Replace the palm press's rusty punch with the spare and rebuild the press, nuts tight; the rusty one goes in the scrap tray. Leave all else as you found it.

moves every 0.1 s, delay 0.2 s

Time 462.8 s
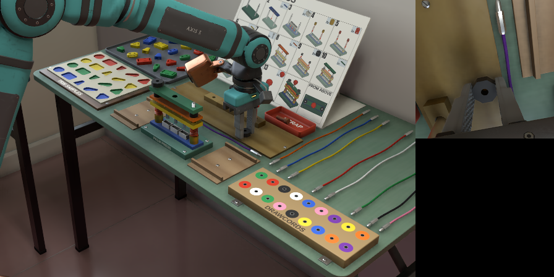C532 R525705583500600500425500434028

R499452500
R498440500
R497434498
R489436495
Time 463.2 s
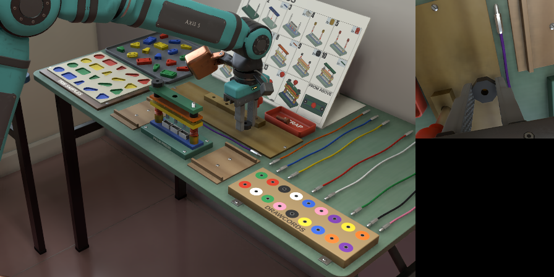C532 R525695583500600500425500434028

R477441489
R463454483
R451467477
R444481474
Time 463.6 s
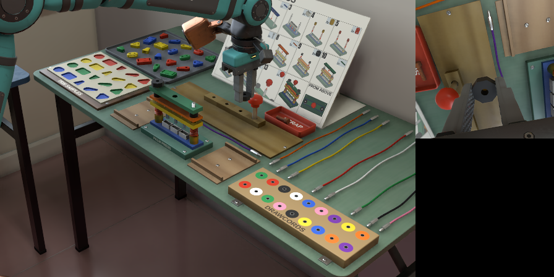C532 R521675581500600500425500434028

R440489473
R445495475
R455501480
R470508486
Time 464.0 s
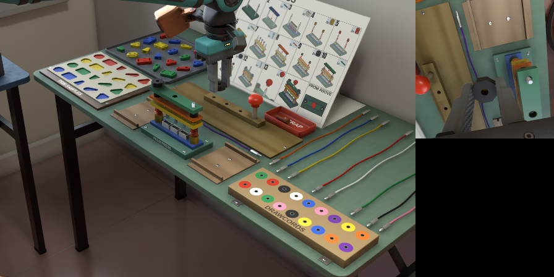C532 R504668572501600500425501434028

R484513492
R493513496
hold
R499503499
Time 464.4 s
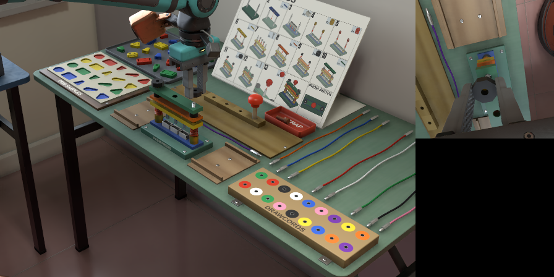C532 R494671568500600500425500434028

hold
hold
hold
R499500500
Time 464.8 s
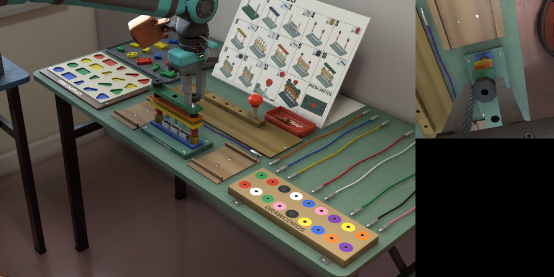C532 R494672568500600500425500434028

R499502500
R499503500
R499504500
R499504499
R499504499
hold
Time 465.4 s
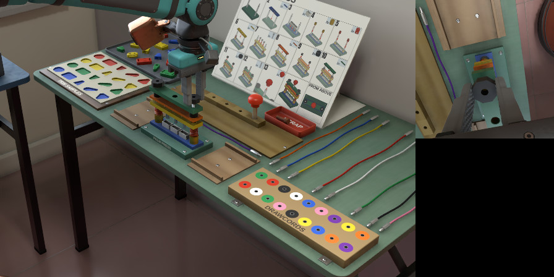C532 R494674568500600500425500434028

hold
R499500500500522500500
R499500500500544500500
R499500500500563500500
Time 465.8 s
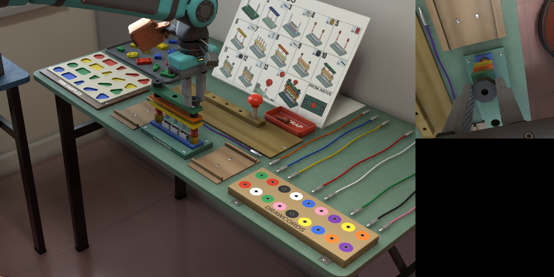C532 R494675568500600500423500436028

R499500500500569500500
R499500500500571500500
R499500500500571500500
R499500500500571500500
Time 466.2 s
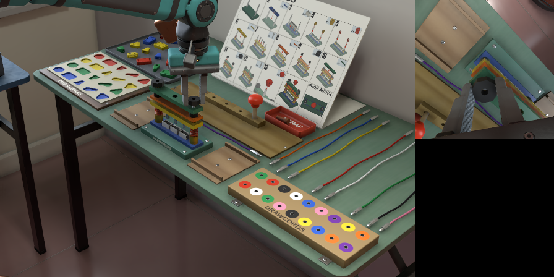C532 R494675568500600500400500505028

R499500500500571500500
R499500500500571500500
R499500500500571500500
R499500500500571499500
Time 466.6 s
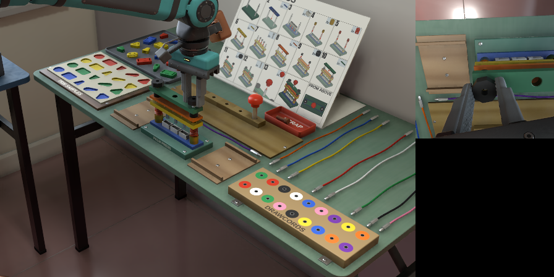C532 R494675568500600500434500575028

R499500500500571499500
R499500500500571499500
R499500500500570500500
R499500500500570500500
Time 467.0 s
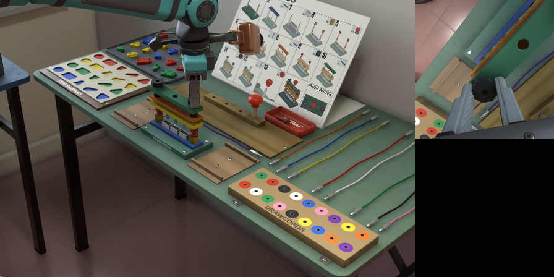C532 R494675568500600500509500600028

R499500500500571500500
R499500500500571500500
R499500500500571500500
R499500500499571500500
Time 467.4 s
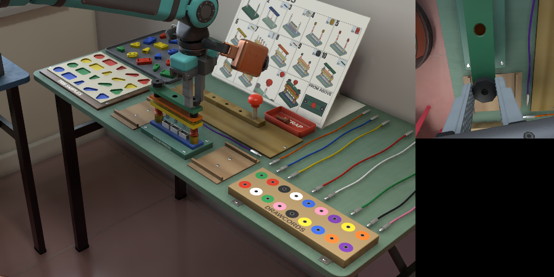C532 R494675568500600500578500563028

R499500500499571500500
R499500500500571500500
R499500500500567500500
R499500500500550500500
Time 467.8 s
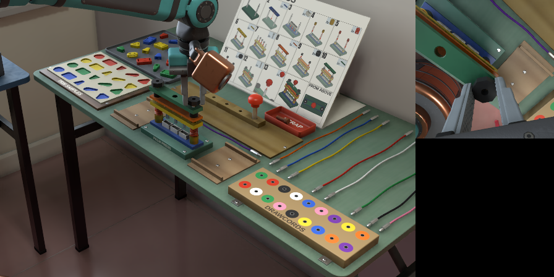C532 R494675568500600500599500488028

R499500500499530500510
R499500500499513500508
R499500500500504500500
R500499499
